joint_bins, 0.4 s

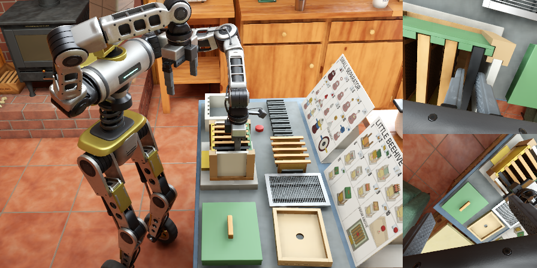R joints 150 18 -119 80 -35 98 -130, 393 -89 1307, 0 0 -100, 0 100 0, 110. L joints 102 19 -114 82 -76 72 89, 492 76 976, 0 0 -100, 50 -86 0, 18. Torso joints 463. Base. Camera 963 -895 1877, -42 67 -61, 86 51 -4

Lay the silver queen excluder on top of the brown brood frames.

128 128 128 128 128 128 128 255 133 130 131 130 131 133 128 42 128 128 128 128
